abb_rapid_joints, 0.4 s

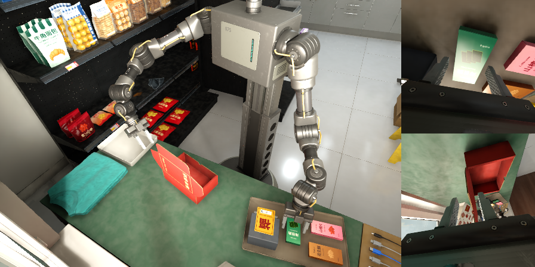R joints 72 26 -94 58 -53 27 29, 608 -153 228, -5 63 -78, -100 -9 0, 40. L joints -5 14 40 82 -41 -66 34, 354 554 31, 22 13 -97, -52 86 0, 76. Torso joints 929. Base. Camera 931 678 1073, -45 -57 -69, -74 67 -6
T_ROB_R: MoveAbsJ [71.6,26.4,-93.5,58.2,-53.0,27.0,29.1], vmax, fine, tool0;
T_ROB_R: g_MoveTo 40.1;
T_ROB_L: MoveAbsJ [-4.9,13.9,40.0,81.5,-41.4,-66.0,34.0], vmax, fine, tool0;
T_ROB_L: g_MoveTo 75.7;
Set_torso [928.8];
Set_base [0.0,0.0,0.0];

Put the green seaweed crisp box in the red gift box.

T_ROB_R: MoveAbsJ [71.6,26.3,-93.6,58.0,-53.0,27.1,29.1], vmax, fine, tool0;
T_ROB_L: MoveAbsJ [-5.2,14.4,38.7,80.4,-39.6,-64.5,33.4], vmax, fine, tool0;
